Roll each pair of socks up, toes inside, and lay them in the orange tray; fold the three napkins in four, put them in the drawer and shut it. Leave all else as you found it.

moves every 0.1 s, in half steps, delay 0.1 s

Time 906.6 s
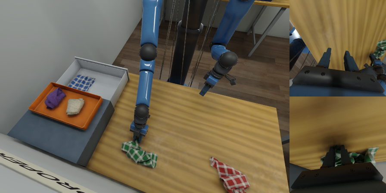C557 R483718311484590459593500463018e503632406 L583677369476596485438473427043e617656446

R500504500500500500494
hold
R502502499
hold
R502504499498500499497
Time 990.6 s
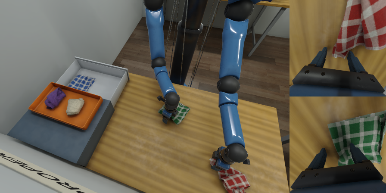C557 R533717348502600501561498579075e519671425 L591717281500600500458500409066e602647359

hold
L500500500
hold
hold
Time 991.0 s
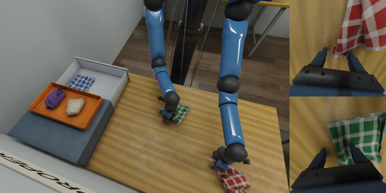C557 R533717348502600501561498579075e519671425 L591717281500600500458500409066e602647359

R500502500
R500508500 L500508500
R500512500 L500516500
R499512502502502501500 L501514502
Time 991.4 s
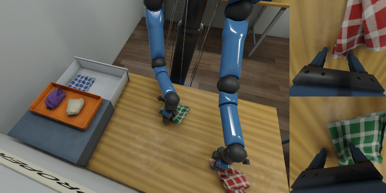C557 R533718348502600501561498579075e519671425 L591719281500600500458500409066e602647359

R499508502 L500506500
R503504503500500500500
R506504508 L499504502502500499500
R509506511
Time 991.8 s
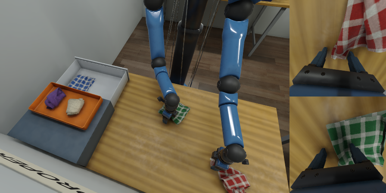C557 R534719349502600502562497578075e519671426 L591720281500600499458499409066e602646359

R509508511
R507508510
R507508510
R509508511 L501506502
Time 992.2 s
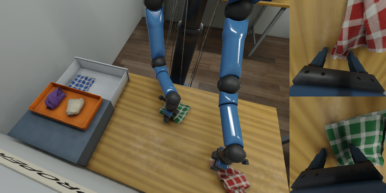C557 R535720351502600502562498578075e520672427 L591720281501600500458500409066e602645358

R509506513500500500494 L501506502502500501494
R507506512
R506508508500500500494
R507508506
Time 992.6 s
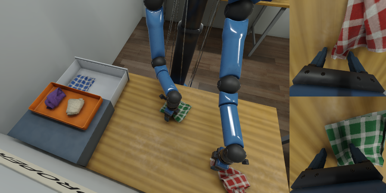C557 R537720353502600501562498578075e520673429 L591720281500600499458500409064e602646358

R506506508 L499504502502500501494
R506506508500500500494
R506506508 L501504502502500499494
R505506506500500500494
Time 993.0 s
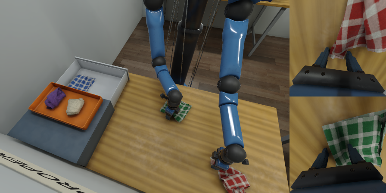C557 R538720354502600502562497578063e520673430 L591720281500600499458499409049e602646358

R505506506 L501506502502500501494
R505506506499500502494
R504506507 L501506502502500501494
R504506507500500500494
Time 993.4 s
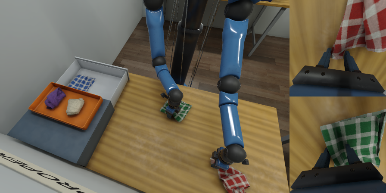C557 R539720356502600502562497578050e521674431 L591720281500600499458499409038e602646358

R504506507 L501506502502500499494
R505506506500500500494 L501508502
R506506508 L499508502502500501494
R505506506499500502494
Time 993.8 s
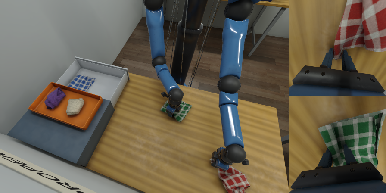C557 R540719357502600502562497578038e521674432 L591720280500600499458500409026e602645358

R505506506 L501508504502500501494
R505506506500500500494
R504506507 L501508504502500499494
R505506506500500500494
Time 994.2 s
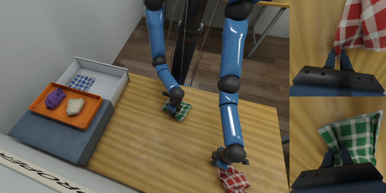C557 R541719358502600502562497578026e521675433 L591720280500600499458499409015e602646358

R504506507 L501508502502500501495
R503508505500500500494
R501506502 L501508502502498501496
R502506501502500501494
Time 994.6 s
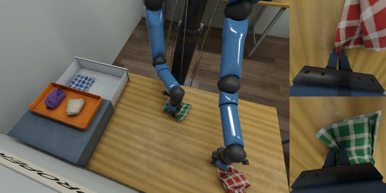C557 R542719359502600501562498578016e521675434 L591720280500600499458499409012e602646358

L501508502502500499496
R500506500500500500496
hold
R500508500500500500497
